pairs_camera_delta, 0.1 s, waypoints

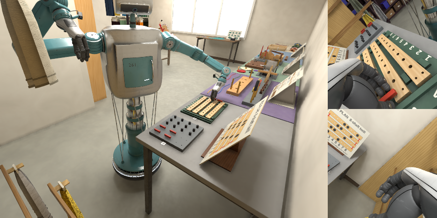R -333 -211 658, -4 86 50, 72 37 -59, 33, tips 15 23 124, 24 71 125, 6 70 125. L 403 -87 1312, -5 86 50, 59 -38 71, 20, tips 15 -30 124, 24 -64 126, 6 -64 126. Base. Camera 595, 4 -86 -50

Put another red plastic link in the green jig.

R: position x=+0 y=+1 z=+0 rotation rx=-0.1 ry=+0.0 rz=+0.0 grip=-1 thumb thumb_x=+0 thumb_y=+0 thumb_z=+0 index index_x=+0 index_y=+1 index_z=+0 | L: position x=-9 y=-13 z=-19 grip=+1 thumb thumb_x=+0 thumb_y=+1 thumb_z=+1 index index_x=+0 index_y=+0 index_z=+0 middle middle_x=+0 middle_y=+1 middle_z=+0 | base forward=+0 left=+0 turn_left=+0.0
